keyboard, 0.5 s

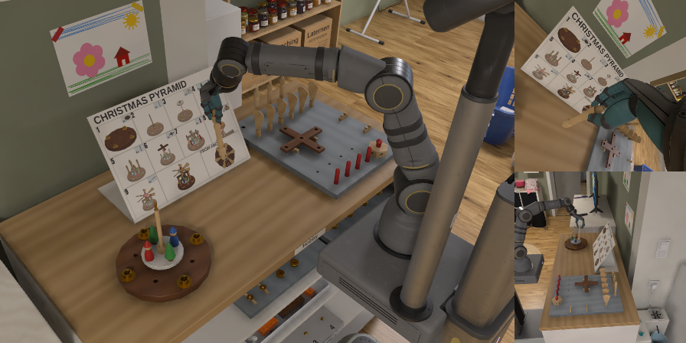R -91 668 1031, 11 99 1, -58 6 81, 11, tips 14 27 104, 21 50 105, 6 50 105. Base. Camera 971, 1 63 78, 100 -1 0

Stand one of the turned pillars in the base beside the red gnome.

> a47 f18 s109 k4 q2 j3 x11
